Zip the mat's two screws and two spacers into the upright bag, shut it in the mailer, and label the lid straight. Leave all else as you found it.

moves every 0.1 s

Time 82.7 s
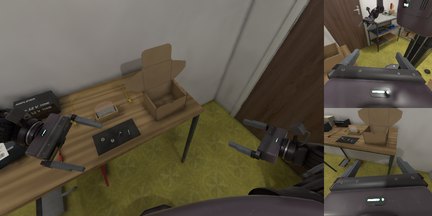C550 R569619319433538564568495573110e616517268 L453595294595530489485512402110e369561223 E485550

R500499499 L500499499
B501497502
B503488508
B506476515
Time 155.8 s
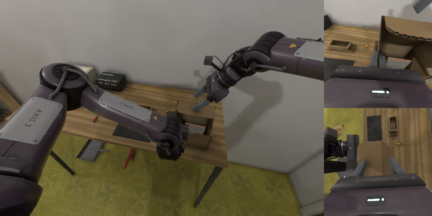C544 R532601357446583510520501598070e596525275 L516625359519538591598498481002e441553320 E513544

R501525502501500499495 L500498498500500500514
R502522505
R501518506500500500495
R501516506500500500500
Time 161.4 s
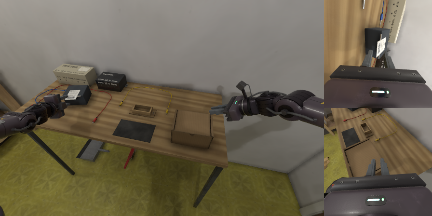C544 R555618365437562547559500580014e618547261 L370633401496543590498410543032e377562274 E513544

hold
R501500498500500500497
hold
R501500499501500500497 L501498500
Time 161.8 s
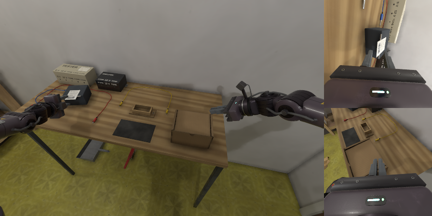C544 R555618365437562547559500580000e618547261 L370633401496543590498410543032e377562274 E513544

L501501508500498500500e506502513
L501504517500496500500e511506523
L500502521501496500500
L500502518
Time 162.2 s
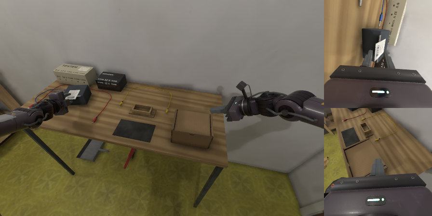C545 R555618365437561547559500580000e618548261 L370635408492542590496409542032e380563280 E513544

L500500510
L500498502
hold
L500498498500500501468
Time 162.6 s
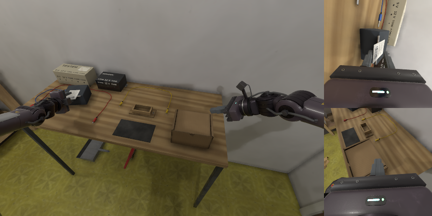C544 R555618365437561547559499580000e618548261 L370635410492542590496409542032e382564283 E513544

hold
hold
hold
hold
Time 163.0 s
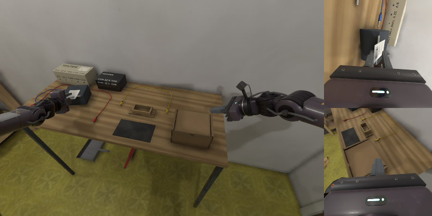C545 R555618365437561547559500580000e618548261 L370635410492542590496409542016e382564283 E513544

hold
hold
hold
L501498499
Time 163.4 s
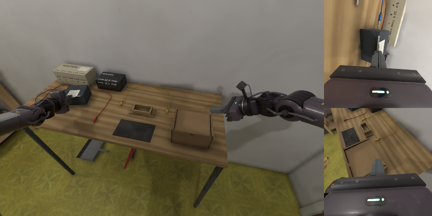C544 R555618365437561547559499580000e618548261 L370635410492542590496409542000e382564283 E513544

L501494499
L501487498
L501479495
L502473490
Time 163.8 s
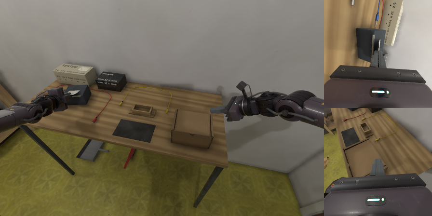C545 R555618365437561547559500580000e618547260 L370631410491542590496409542000e380562280 E513544

L507468487
L513470487
L528479486500502500500
L544488485500503500500
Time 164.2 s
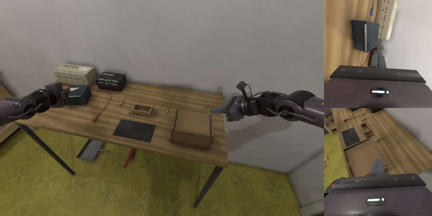C544 R555618365437561547559499580000e618548261 L376619405492542590497409542000e376558272 E513544

L552493484500503500500
L554494483500504500500
L553494482500504500500
L552494483500504499500
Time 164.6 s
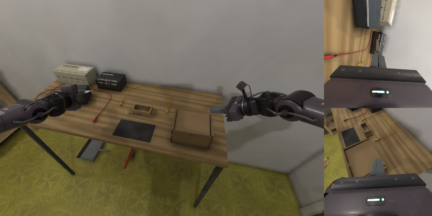C544 R555618365437561547559500580000e618548261 L402616397498542591499409542000e374557268 E513544

L553494483500503499500
L553494483500503500500
L554494483500504500500
L553495483500504500500
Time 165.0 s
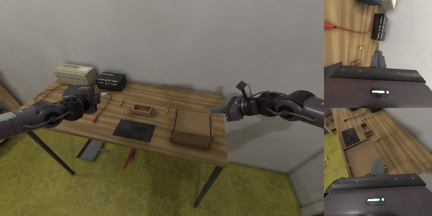C544 R555618365437561547559500580000e618548261 L425614389503543590501410543000e375558269 E513544

L552496483500503500500
L553497483500503500500e509503522
L553498483500503500500e510502524
L552498484501503500500e513502527
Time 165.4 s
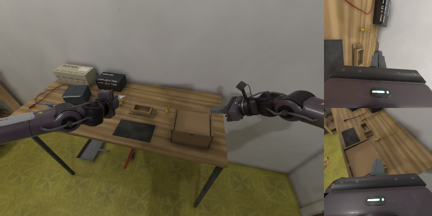C544 R555618365437561547559499580000e618548261 L448613382507543590503410542000e378559277 E513544

L552501482e515506529
L552501483500502500500e519508531
L552501483500503500500e522509531
L553501482500503500500e526508533
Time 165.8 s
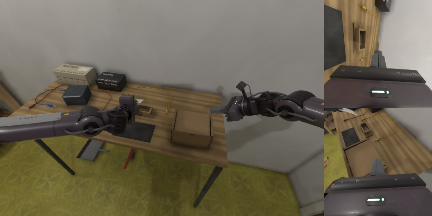C544 R555618365437561547559499580000e618548261 L471614375510542590505409542000e385562289 E513544

L552501482500502500500
L552500483500502500500
L552501483500502500500
L552501483500502500500
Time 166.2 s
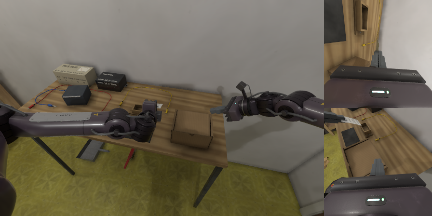C544 R555618365437561547559500580000e618548261 L491615369512542590506409542000e399568303 E513544

L552501482500503500500
L551501482500503500500
L551501483500502500500
L552501483500502500500
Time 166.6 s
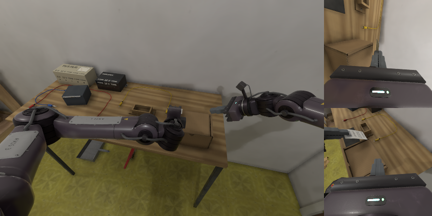C544 R555618365437561547559500580000e618548261 L517616361515543589507410542000e417579310 E513544

L551501483500503500500
L550501483
L533500488
L512499494500501500500
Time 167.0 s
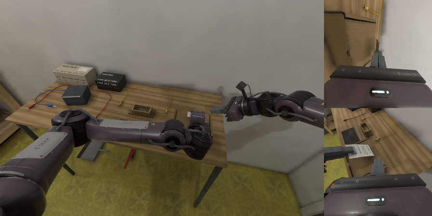C544 R554618365436561547559500580000e617548261 L535616355517543589509410542000e435584314 E513544

hold
R497498499 L496499500
hold
hold
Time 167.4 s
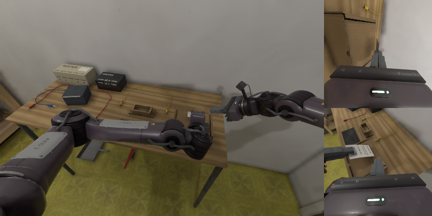C544 R554618365437561547559500580000e618547261 L535616355518543589509410542000e436584314 E513544

L499499499
L497500499
hold
hold
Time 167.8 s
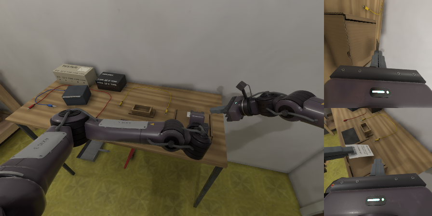C544 R554618365437561547559500580000e617547261 L534616355518543589509410542000e435584314 E513544

hold
hold
R492503500 L499507500
R484506501 L499514500
R481506501 L498514499
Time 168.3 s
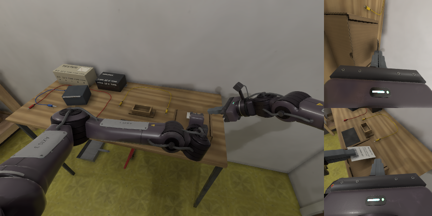C544 R551620365436561547559500581000e616548263 L534620355518543589509410542000e435583314 E513544

R482506501 L498512497
R482506501 L498511496
R482506501500500500500 L498510496
R481507502 L498510496
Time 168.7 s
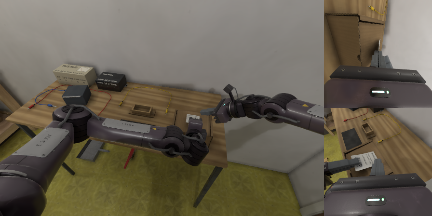C544 R544623366436561547559500581000e614550266 L534625354518543589509410542000e437581315 E513544

R481508503 L498509496
R482508502 L499504497
R484509501 L499501498500500500510
R490509500 L500498498500500499509
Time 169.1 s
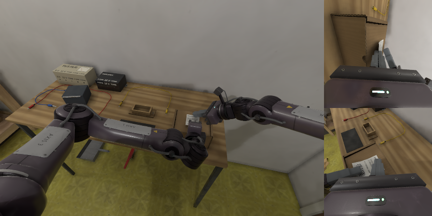C545 R536627367436561547559500581000e611553270 L534628353518543589509410542000e437580315 E513544

R496508500
R499505499 L499497499
L499497498
L498498491
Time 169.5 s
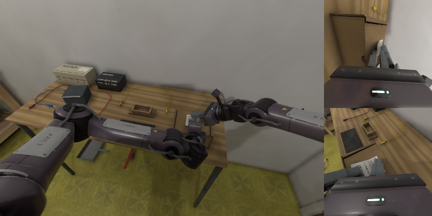C544 R535628368436561547559500581000e610554271 L533627353518543589508410542010e437580316 E513544

L495498485
L488498486
L480498491
L469499501
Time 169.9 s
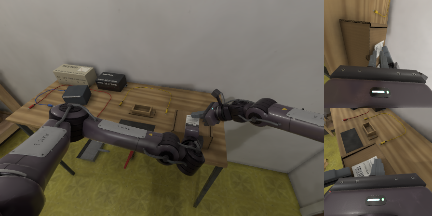C544 R535628368436561547559499581000e610554272 L530626348518543589508410542009e433579316 E513544

R499503498 L462502509
R498503491 L471506509
R498504484 L486509505
R498504481 L497507501
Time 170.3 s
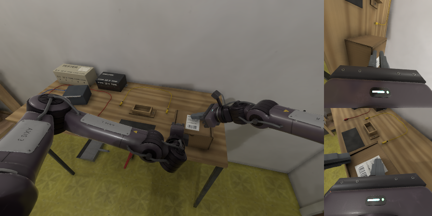C544 R535629365436561547559499581000e612554270 L518628351519542589508409542008e425571316 E513544

R498504481 L499504500500500501500
R497504481 L499504500
R497504481
R496504481e505496494
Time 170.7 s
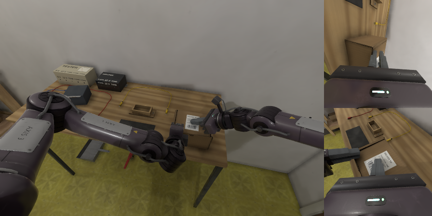C544 R533629358436561548559499580000e615554266 L517628352519542589508409541007e425570317 E513544

R495504483
R488503490
R483503500
R489503511
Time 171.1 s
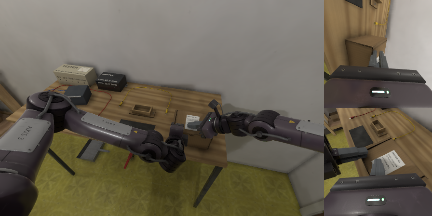C544 R529629354436561547559499581000e614553267 L517628352519542589508409541007e425570317 E513544

R499502517
R504502520
R505502520
R505502520
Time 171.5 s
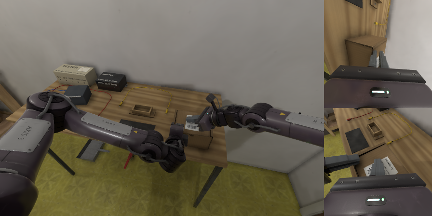C544 R529629362436561547559499581000e611554271 L517628352519542589508409541007e425570317 E513544

R506502519
R512502509
R519503499
R523503495
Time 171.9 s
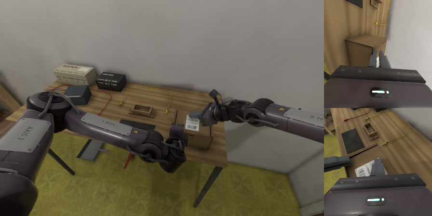C544 R534629367436561547559499581000e610554272 L518628351519542589508409541007e425570316 E513544

R522503493
R512503487
R501504480 L499504500
R496504476
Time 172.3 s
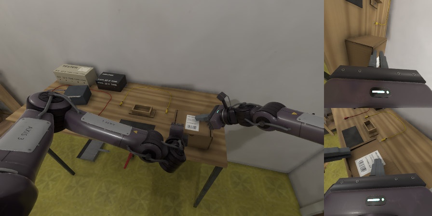C544 R539629363436561548559499580000e614554267 L517628351519542589508409541007e425570316 E513544

R496504476
R496504476e506496491
R496502478 L498502500
R498494485 L495493497
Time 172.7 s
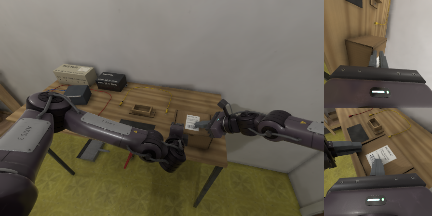C544 R537629353436561547559499580000e618552262 L517628352519542589508409541008e425570316 E513544

R503485492499500500524 L489482495499500501516
R515477490 L474473492
R528475483 L460471490
R534475479 L455470490
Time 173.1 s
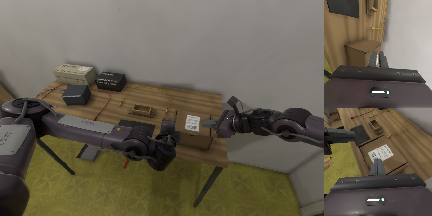C545 R544621347436561547560500580007e623548252 L507618348519543588509410542009e410571309 E513544

R535477479 L458473492
R535478481 L474485496
R533480483 L491496499
R521488490
